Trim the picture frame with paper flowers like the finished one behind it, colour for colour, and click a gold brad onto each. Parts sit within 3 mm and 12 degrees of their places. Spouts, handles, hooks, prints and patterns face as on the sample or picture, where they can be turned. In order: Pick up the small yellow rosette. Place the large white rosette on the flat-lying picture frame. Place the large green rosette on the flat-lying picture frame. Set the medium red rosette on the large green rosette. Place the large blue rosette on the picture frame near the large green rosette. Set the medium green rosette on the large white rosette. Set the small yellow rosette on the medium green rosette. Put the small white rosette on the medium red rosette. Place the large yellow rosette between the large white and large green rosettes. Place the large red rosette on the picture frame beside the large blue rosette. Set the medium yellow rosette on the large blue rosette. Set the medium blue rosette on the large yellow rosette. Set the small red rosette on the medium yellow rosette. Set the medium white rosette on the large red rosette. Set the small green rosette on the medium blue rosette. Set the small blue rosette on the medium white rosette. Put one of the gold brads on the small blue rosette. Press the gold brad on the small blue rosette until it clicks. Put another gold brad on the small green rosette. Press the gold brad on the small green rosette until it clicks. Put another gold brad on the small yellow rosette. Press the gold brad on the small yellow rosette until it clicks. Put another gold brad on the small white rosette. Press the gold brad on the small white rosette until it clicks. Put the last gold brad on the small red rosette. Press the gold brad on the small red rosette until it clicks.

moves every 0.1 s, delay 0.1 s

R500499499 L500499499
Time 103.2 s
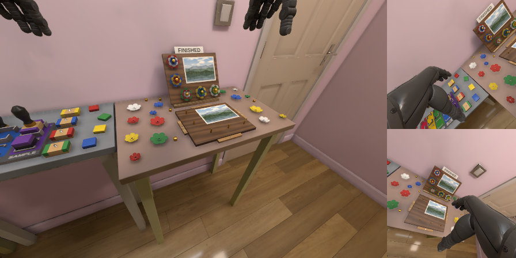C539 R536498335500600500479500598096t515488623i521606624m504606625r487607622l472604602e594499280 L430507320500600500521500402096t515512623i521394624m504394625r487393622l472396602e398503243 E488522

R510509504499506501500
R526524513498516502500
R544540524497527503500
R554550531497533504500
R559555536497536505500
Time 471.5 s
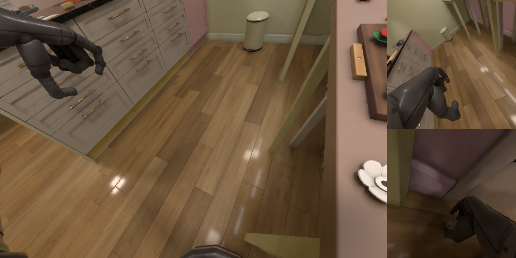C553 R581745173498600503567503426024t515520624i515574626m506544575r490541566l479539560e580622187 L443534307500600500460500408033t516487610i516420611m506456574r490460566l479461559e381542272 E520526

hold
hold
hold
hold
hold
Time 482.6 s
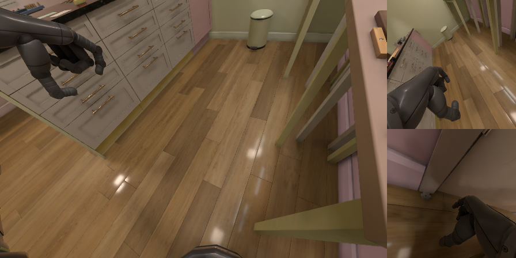C552 R584744171496600504560505420067t515491624i515603625m506544574r490540566l479539559e584619185 L442534307500600500460500409033t516487610i516420611m506456574r490460566l479461559e380543272 E520526

R514500515502490501500
R514501516502491501500
R513501514502491501500
R511501513501491501500
R510501511501492501500
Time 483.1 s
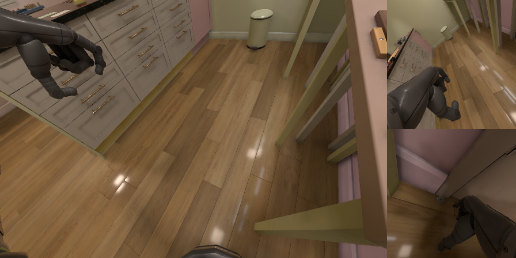C552 R591744179493600506573509432070t515488623i515603625m506544574r490540566l479539559e586619187 L442534307500600500460500409033t516487610i516420611m506456574r490460566l479461559e380543272 E520526

R508500510501494501500
R506500507501496501500
R505500506501497500500
R503500504501497500500
R502499502
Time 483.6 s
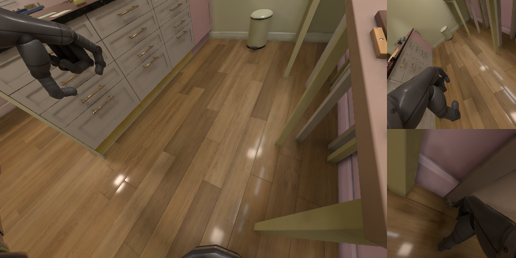C552 R594745183491599506579511439070t515488623i515603625m506544574r490540566l479539559e586618189 L442534307500600500460500409033t516487610i516420611m506456574r490460566l479461559e380543272 E520526

hold
hold
R500500500
hold
hold
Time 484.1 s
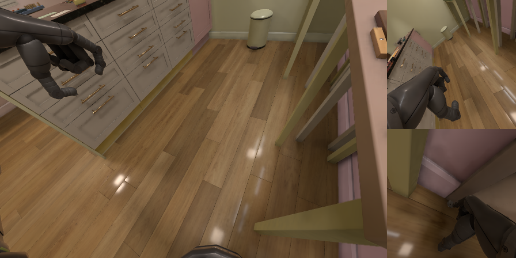C552 R595745183491599507579511440070t515488623i515603625m506544574r490540566l479539559e586618189 L442534307500600500460500409033t516487610i516420611m506456574r490460566l479461559e380542272 E520526

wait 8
R501500500
R504503501
R507506501
R506507500
R503507499
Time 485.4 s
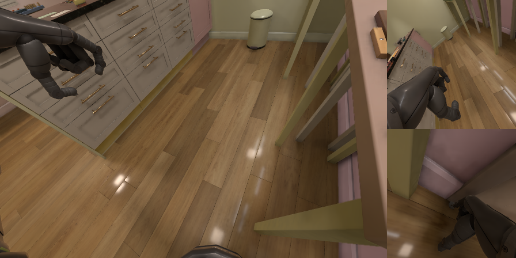C552 R597747184491599507579511440070t515488623i515603625m506544574r490540566l479539559e583620189 L442534307500600500460500409033t516487610i516420611m506456574r490460566l479461559e380542272 E520526

R501506499
R500505500
R500504500
R500503500
R500502500i500503499
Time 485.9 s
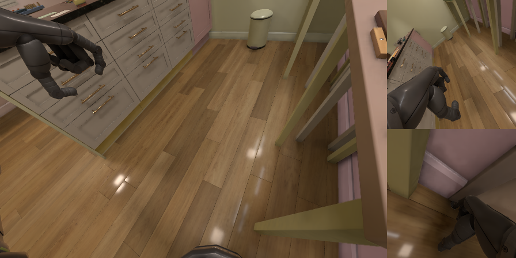C553 R597750184491599507580511440070t515488623i515603625m506544574r490540566l479539559e576623189 L442534307500600500460500409033t516487610i516420611m506456574r490460566l479461559e380542272 E520526

R499501500i501504499
R498501500i501503499
R497501500
R495501500
R493501500
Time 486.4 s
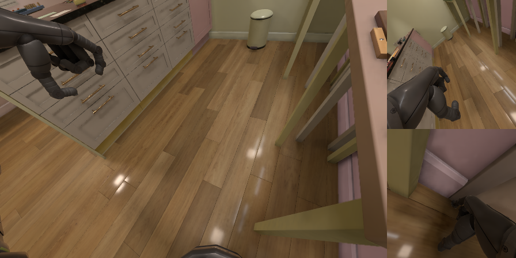C552 R597750184492599506580510440073t515488623i516608623m506544574r490540566l479539559e574624189 L442535307500600500460500409033t516487610i516420611m506456574r490460566l479461559e380543272 E520526

R490501501
R487501502501501501500i499497501
R485500504501502501500i499496502
R483500505501503501500i499494502
R482500507500504501500
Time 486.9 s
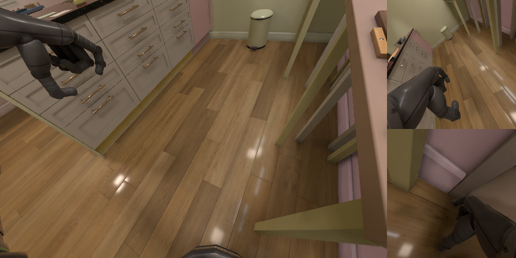C553 R591750184493600506578510439072t515488623i515607623m506544574r490540566l479539559e574624190 L442534307500600500460500409033t516487610i516420611m506456574r490460566l479461559e380543272 E520526

R480501509500505501500i500496502
R479501510501506501500
R479501510501506501500
R479501510501505501500
R479501510501505501500
